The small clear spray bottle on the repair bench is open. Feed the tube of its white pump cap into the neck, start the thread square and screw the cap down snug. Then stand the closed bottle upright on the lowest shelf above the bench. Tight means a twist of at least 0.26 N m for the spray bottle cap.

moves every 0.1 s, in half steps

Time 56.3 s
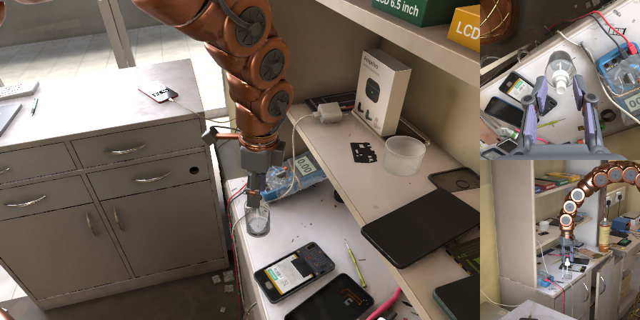C538 R498613369493600504519497598039e474504340

R499500498515418472500
R497502495516420466500
R497502499519430462500
R497502499520452457500
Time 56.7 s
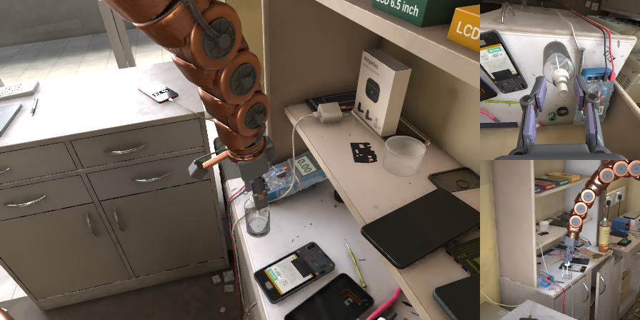C538 R498613369511598518460488591039e469500334

R494506499520470452496
R494508499519490451500
R497510499517506449500
R502510499513512457500
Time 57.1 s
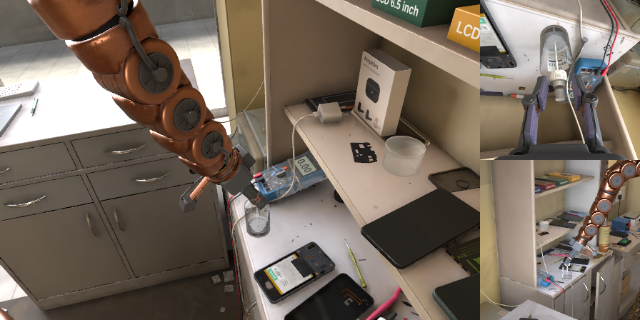C538 R497615369541585532446494584035e453505339

R504506500506510468486
R504504500503508482500
R503500501
R503498501501502497500
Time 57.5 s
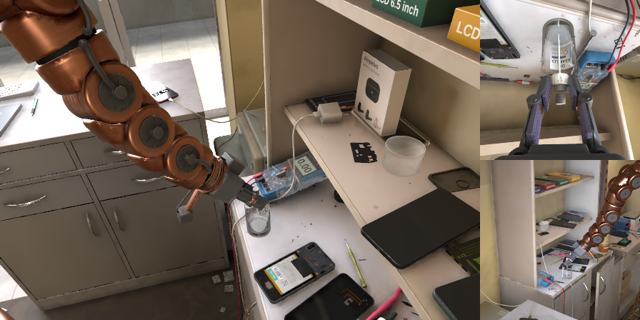C538 R497616369555577532450500586025e440512346

hold
R500500500500500500495
hold
hold
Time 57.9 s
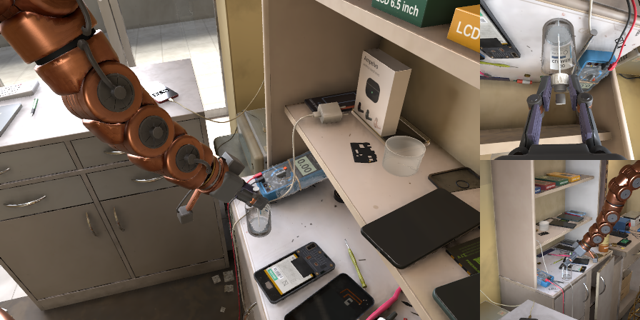C538 R497616369555577532450500586025e440512346

hold
hold
hold
hold
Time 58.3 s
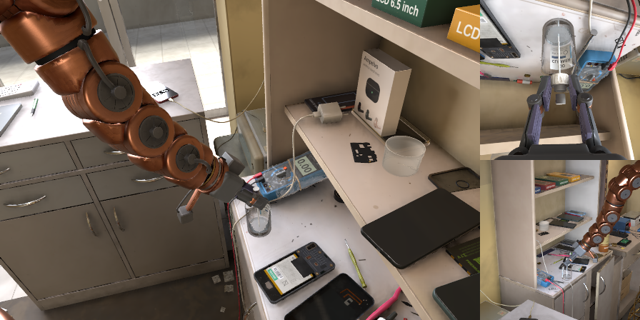C538 R497616369555577532450500587025e440512346

hold
hold
hold
hold
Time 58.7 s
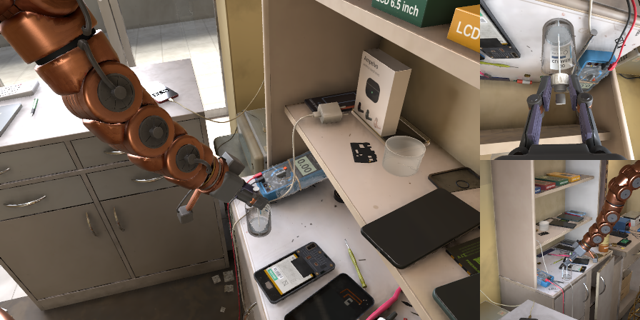C538 R497616369555577532450500587025e440512346

hold
hold
hold
hold
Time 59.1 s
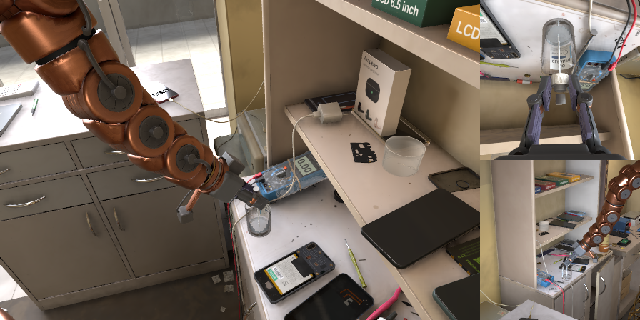C538 R497616369555577532450500587025e440512346

hold
hold
hold
hold
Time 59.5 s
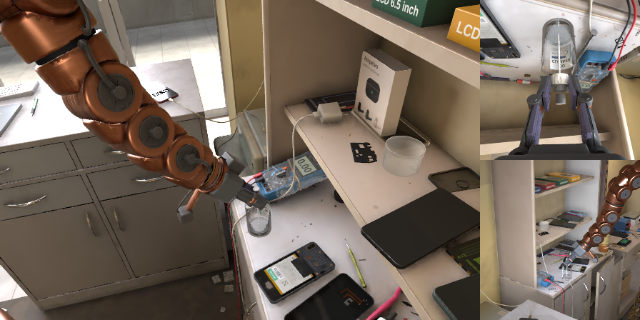C538 R497616369555577532450500587025e440512346

hold
hold
hold
hold
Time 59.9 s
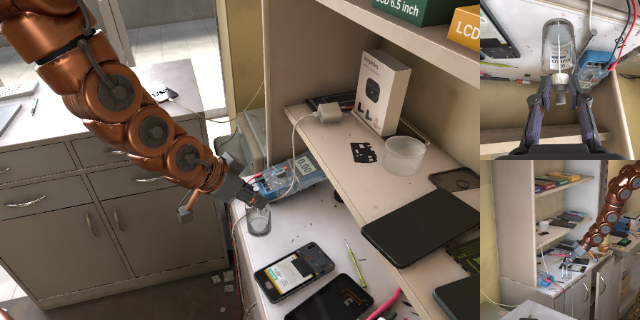C538 R497616369555577532450500587025e440512346

hold
hold
hold
hold
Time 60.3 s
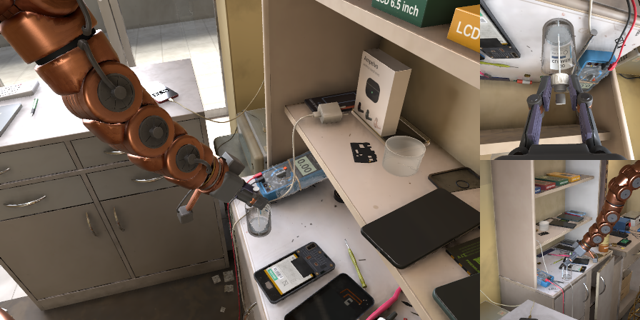C538 R497616369555577532450500587025e440512346

hold
hold
hold
hold
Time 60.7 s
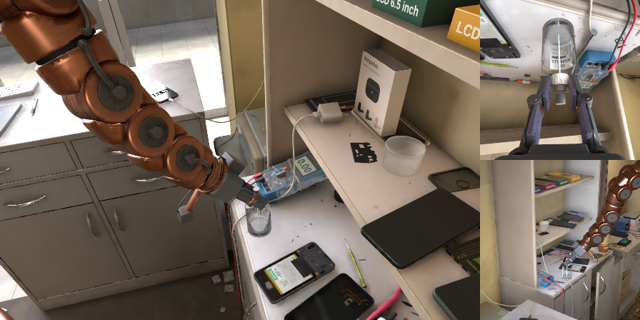C538 R497616369555577532450500587025e440512346

hold
hold
hold
hold
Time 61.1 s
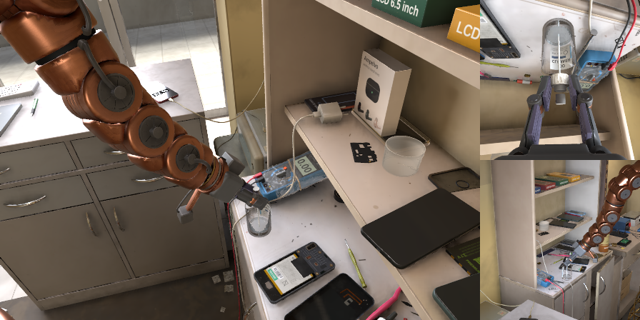C538 R497616369555577532450500587025e440512346

hold
hold
hold
hold
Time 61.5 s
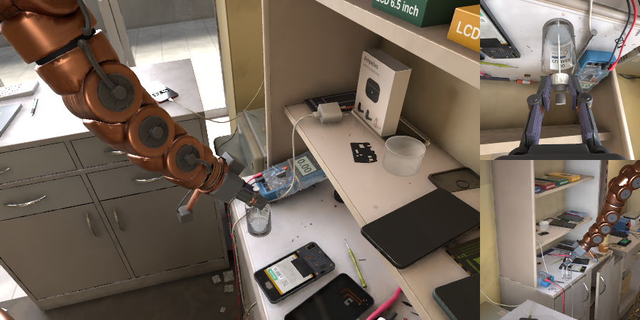C538 R497616369555577532450500587025e440512346

hold
hold
hold
hold
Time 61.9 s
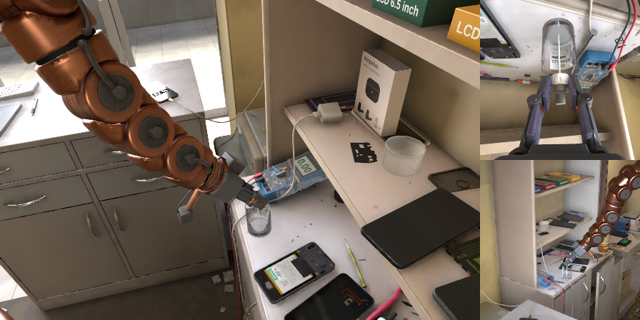C538 R497616369555577532450500587025e440512346

hold
hold
hold
hold
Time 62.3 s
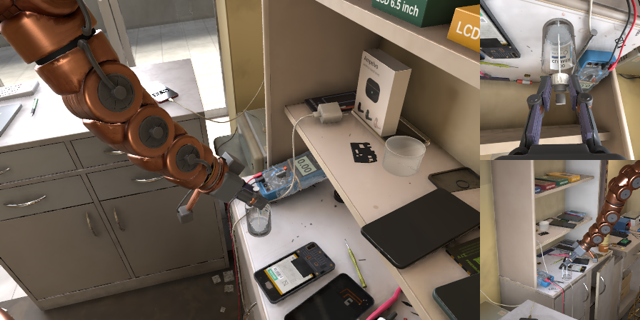C538 R497616369555577532450500587025e440512346

hold
hold
hold
hold
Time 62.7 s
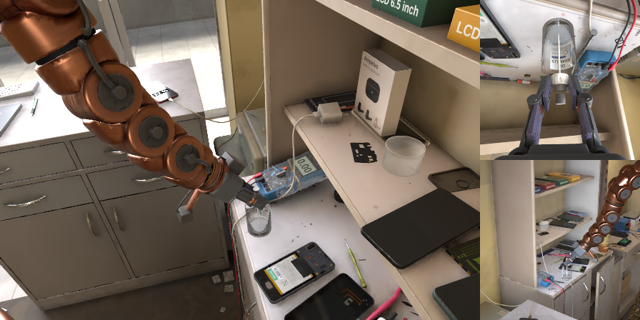C538 R497616369555577532450500587025e440512346

hold
hold
hold
hold
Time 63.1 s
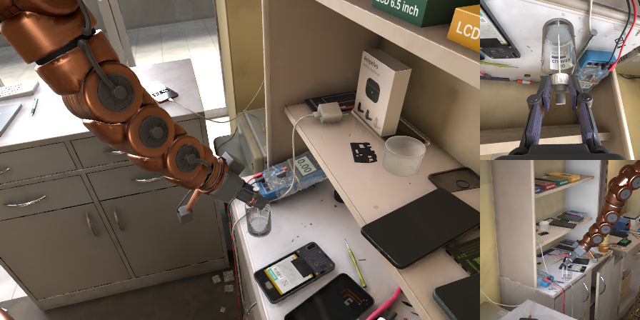C538 R497616369555577532450500587025e440512346

hold
hold
R500492500
R502478499
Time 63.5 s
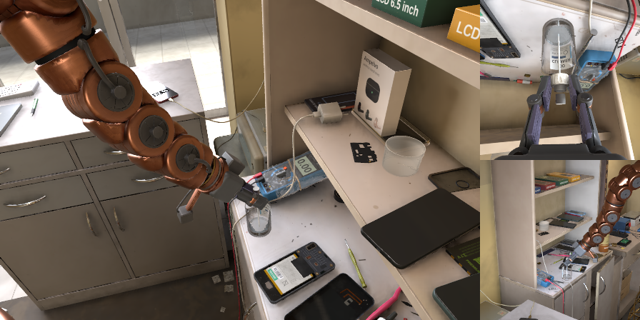C538 R497615369555577532450500587025e440511346

R506454494
R511432488
R521408480
R529388475
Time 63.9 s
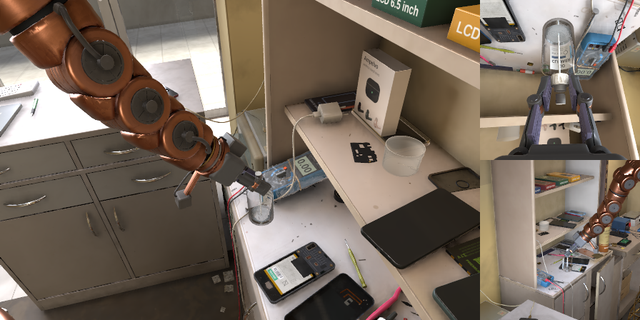C538 R500601367555577533450499586025e439499338

R533374470
R536370468
R539374464
R545386462
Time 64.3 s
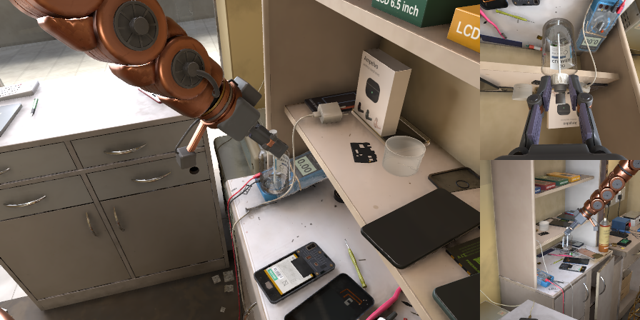C538 R507574360555577533450499586025e439479320

R557408462
R572436464
R587468462
R597488463
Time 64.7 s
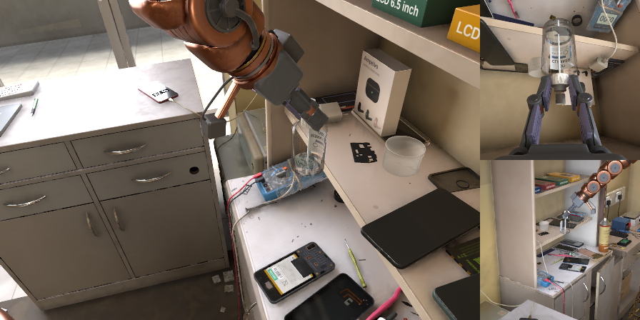C538 R521559352555577533450499586025e449470307

R592506470
R582516479
R563516491
R542520499
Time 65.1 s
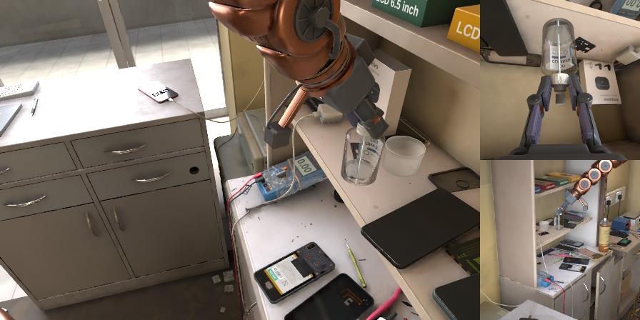C538 R539561347555577532450499586025e465474302

R522522505
R509516504
R503510501
R501508502
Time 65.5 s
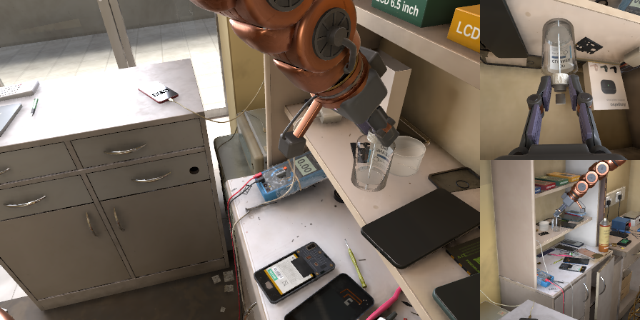C538 R542565347556577532450500587025e468477304

hold
hold
hold
hold
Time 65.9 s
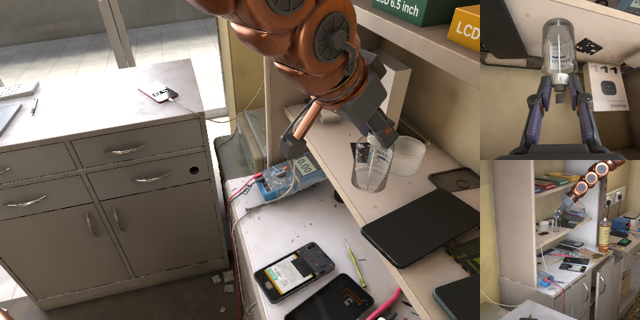C538 R542565347555577532450500587025e469477304

hold
hold
hold
hold
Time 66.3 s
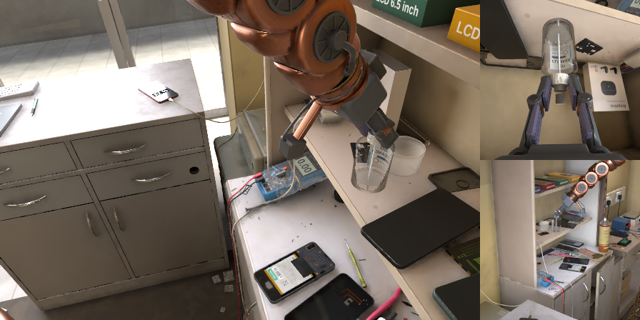C538 R542565347555577532450500587025e469477304

hold
hold
hold
hold
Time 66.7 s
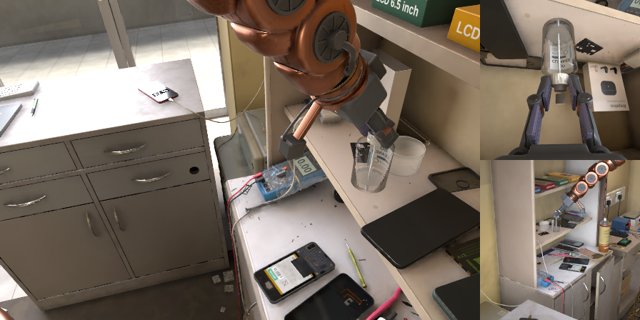C538 R542565347555577532450500587025e469477304

hold
hold
hold
R500500500500500500517
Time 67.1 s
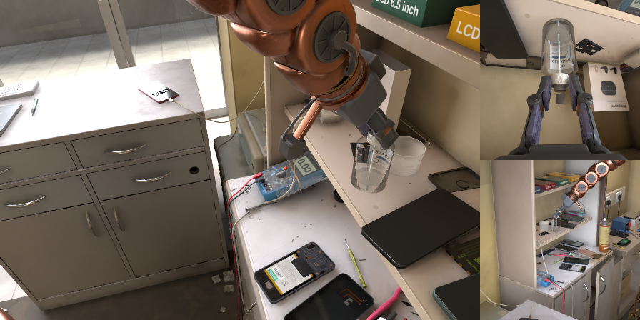C538 R542565347555577532450500587025e469477304

hold
hold
hold
hold
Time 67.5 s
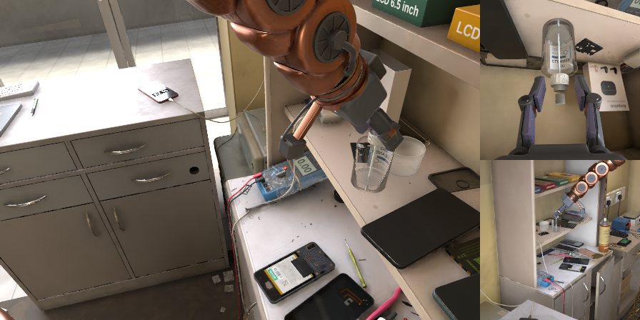C538 R542565347555577532450500587042e469477304

hold
R497496499500500500507
R492490495
R482482490500500500511
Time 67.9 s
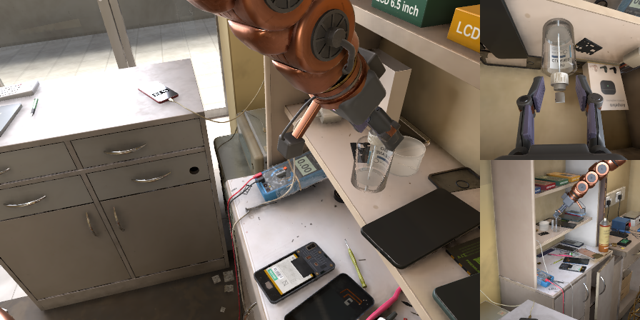C538 R541564347555577532450500587048e468476303

R466472484
R444470479500500500504
R423476475
R411480475500500500503
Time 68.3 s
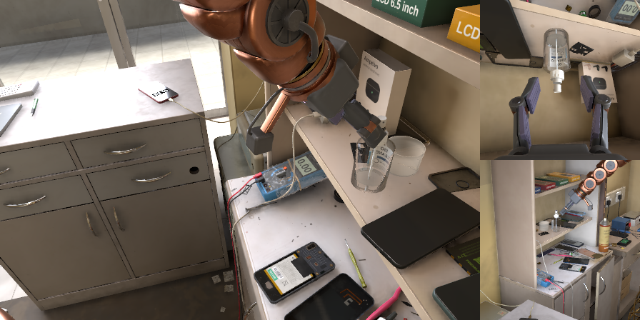C538 R530559343556576533450500587058e456470299

R406486474
R418486478
R438492484
R464494492
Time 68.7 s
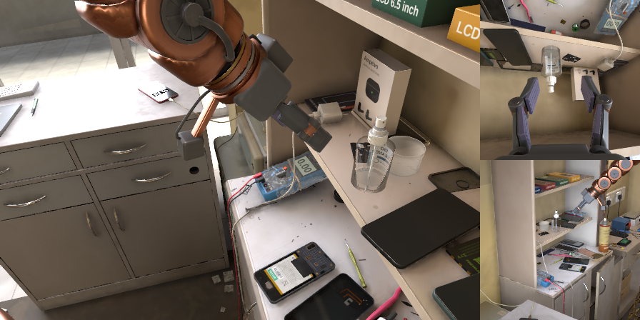C538 R513556338556576533450500587060e440466295

R483502496
hold
hold
hold
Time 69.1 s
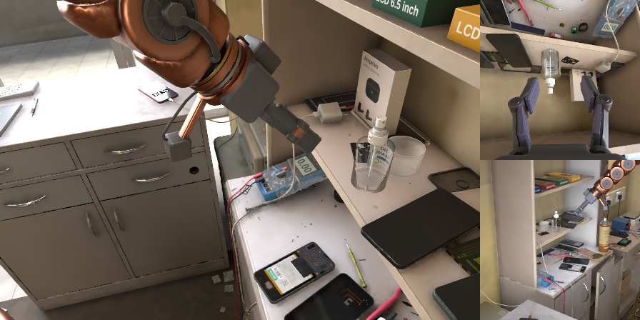C538 R511556338556576532450500587060e438466295

hold
hold
hold
hold
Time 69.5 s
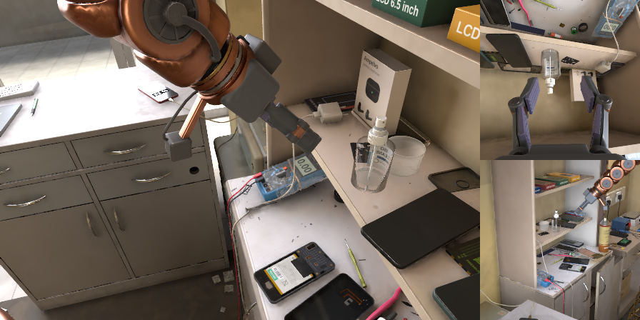C538 R511556338556576533450500587060e439466295

hold
hold
hold
hold
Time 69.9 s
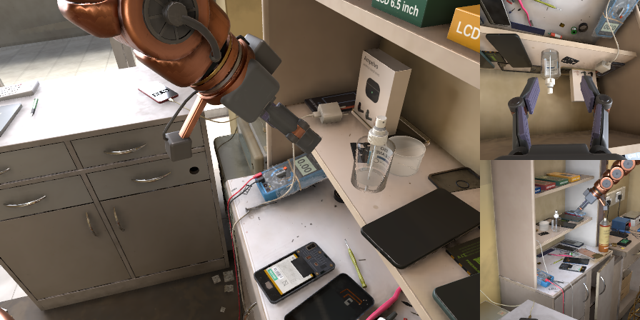C538 R511556338556576533450500587060e439466295

hold
hold
hold
hold
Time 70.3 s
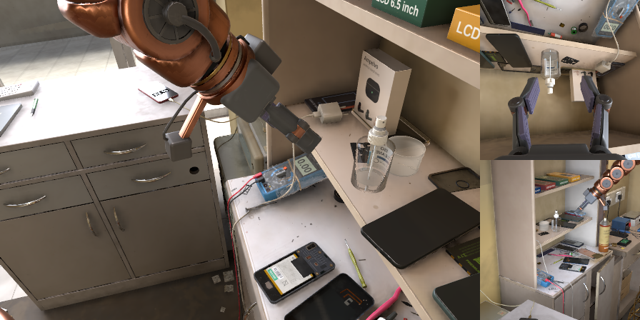C538 R511556338556576533450500587060e439466295

done
